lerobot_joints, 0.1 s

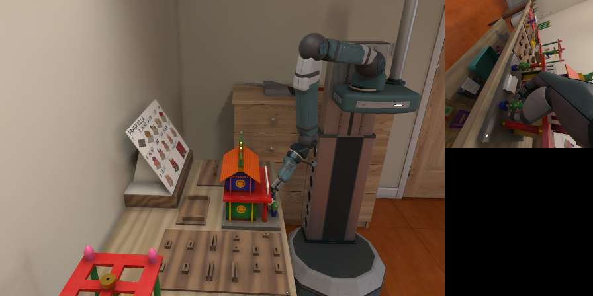R joints 56 69 121 -58 -44, 305 -387 53, -18 -49 -85, 93 -38 3, 22, tips 14 28 124, 21 64 125, 4 65 126. Torso joints 789. Base. Camera 1427 -537 745, -91 -4 -42, -4 100 -1
{"j1.pos": 56.1, "j2.pos": 68.9, "j3.pos": 120.8, "j4.pos": -57.8, "j5.pos": -44.2, "grip.pos": 23, "thumb_x.pos": 14.2, "thumb_y.pos": 27.6, "thumb_z.pos": 124.3, "index_x.pos": 21.2, "index_y.pos": 64.1, "index_z.pos": 125.5, "middle_x.pos": 3.8, "middle_y.pos": 64.6, "middle_z.pos": 125.6, "t1.pos": 788.8, "forward.pos": 0.0, "left.pos": 0.0, "turn_left.pos": 0.0}

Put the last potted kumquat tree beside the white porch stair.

{"j1.pos": 56.1, "j2.pos": 69.0, "j3.pos": 120.7, "j4.pos": -57.7, "j5.pos": -44.1, "grip.pos": 25, "thumb_x.pos": 14.2, "thumb_y.pos": 25.6, "thumb_z.pos": 124.3, "index_x.pos": 21.2, "index_y.pos": 66.1, "index_z.pos": 125.5, "middle_x.pos": 3.8, "middle_y.pos": 66.6, "middle_z.pos": 125.6, "t1.pos": 788.7, "forward.pos": -0.1, "left.pos": 0.0, "turn_left.pos": 0.0}
